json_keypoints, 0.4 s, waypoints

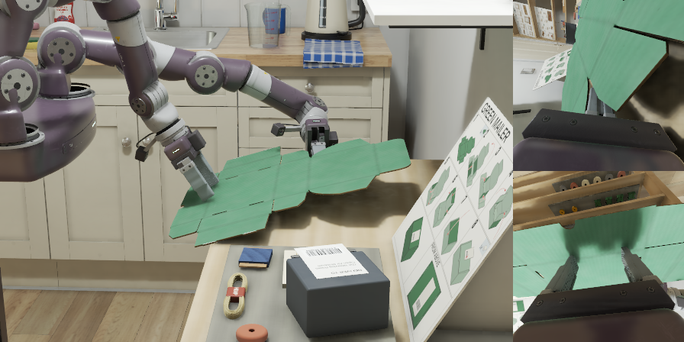R 400 31 810, 54 -1 -84, 0 100 -1, 80. L 639 107 834, 12 -94 -31, 0 32 -95, 0. Base. Camera 624 -1667 1380, -7 95 -30, 100 7 -1
{"right": {"points": [336.0, 32.5, 911.6, 400.3, -18.6, 810.8, 400.4, 81.4, 809.8]}, "left": {"points": [624.7, 220.4, 871.9, 638.7, 110.5, 824.8, 638.7, 104.1, 843.7]}, "base": [0.0, 0.0, 0.000]}

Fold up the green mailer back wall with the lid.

{"right": {"points": [358.8, 33.3, 930.0, 441.0, -17.6, 843.0, 441.2, 82.4, 842.3]}, "left": {"points": [624.7, 221.2, 870.7, 638.7, 111.0, 824.1, 638.8, 104.8, 843.1]}}
